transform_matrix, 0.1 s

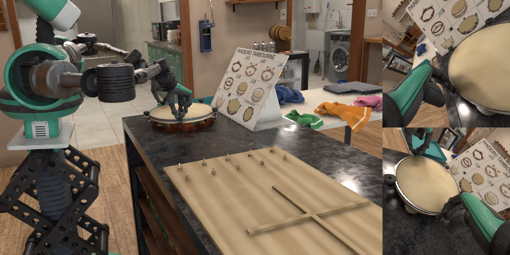R 465 -35 73, 3 2 -100, 71 70 4, 14, tips 15 33 123, 23 61 124, 6 63 125, -10 41 60, -22 40 54. L 438 242 72, 3 1 -100, -98 -20 -3, 17, tips 15 -30 124, 24 -62 126, 6 -61 125, -10 -42 60, -22 -41 54. Base. Camera 258 -1365 444, 18 94 -30, 98 -20 -6
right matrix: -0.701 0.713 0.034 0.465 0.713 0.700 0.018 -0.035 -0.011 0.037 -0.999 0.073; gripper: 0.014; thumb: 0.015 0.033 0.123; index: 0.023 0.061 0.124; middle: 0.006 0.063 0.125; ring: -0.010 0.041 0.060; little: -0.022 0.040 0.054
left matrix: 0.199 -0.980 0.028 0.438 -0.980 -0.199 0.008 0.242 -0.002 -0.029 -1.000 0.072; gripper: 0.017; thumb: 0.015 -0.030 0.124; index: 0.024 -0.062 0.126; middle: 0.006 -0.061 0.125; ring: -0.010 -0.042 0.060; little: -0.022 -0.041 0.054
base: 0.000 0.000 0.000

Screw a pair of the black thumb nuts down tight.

right matrix: -0.374 0.927 0.038 0.465 0.927 0.374 0.004 -0.036 -0.011 0.037 -0.999 0.071; gripper: 0.000; thumb: 0.015 0.036 0.123; index: 0.023 0.060 0.124; middle: 0.006 0.059 0.124; little: -0.021 0.040 0.054
left matrix: -0.183 -0.983 0.030 0.438 -0.983 0.182 -0.012 0.240 0.006 -0.032 -0.999 0.071; gripper: 0.001; thumb: 0.016 -0.035 0.123; index: 0.023 -0.058 0.124; middle: 0.006 -0.059 0.125; little: -0.021 -0.041 0.054
